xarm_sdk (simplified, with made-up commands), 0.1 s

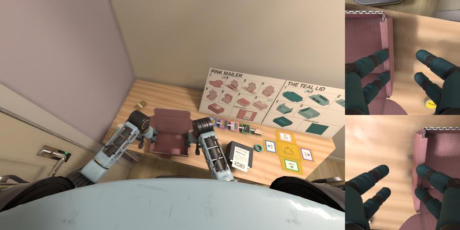R 336 -120 88, 0 0 -100, 10 99 0, 36, tips 18 -26 132, 19 26 131, -19 26 131, -19 -26 131. L 364 140 86, 0 1 -100, 10 100 1, 36, tips 19 26 131, 19 -26 131, -19 -26 131, -19 26 131. Base. Head 0 60. Camera 119 0 775, 50 0 -87, 0 -100 0
right.set_servo_cartesian([335.6, -120.4, 87.8, 179.7, 0.1, 174.2])
right.set_gripper_position(271)
right.move_thumb(18.5, -25.7, 131.5)
right.move_index(18.6, 26.1, 131.3)
right.move_middle(-18.6, 26.1, 130.6)
right.move_ring(-18.6, -25.8, 130.7)
left.set_servo_cartesian([363.9, 140.1, 86.4, 179.7, -0.2, 174.3])
left.set_gripper_position(272)
left.move_thumb(18.8, 25.6, 131.2)
left.move_index(18.6, -26.4, 130.8)
left.move_middle(-18.6, -26.1, 130.7)
left.move_ring(-18.6, 25.8, 130.9)
base.move(0.0, 0.0, 0.0)
head.move(0.0, 59.9)

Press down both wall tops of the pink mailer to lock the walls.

right.set_servo_cartesian([334.4, -121.0, 75.2, 179.8, 0.2, 174.2])
right.set_gripper_position(270)
right.move_thumb(18.5, -25.7, 131.6)
right.move_index(18.6, 26.0, 131.4)
right.move_ring(-18.6, -25.5, 130.8)
left.set_servo_cartesian([363.3, 139.9, 73.1, 179.6, -0.1, 174.3])
left.set_gripper_position(271)
left.move_thumb(18.8, 25.3, 131.3)
left.move_index(18.6, -26.4, 130.9)
left.move_middle(-18.6, -26.8, 131.0)
left.move_ring(-18.6, 25.7, 130.9)
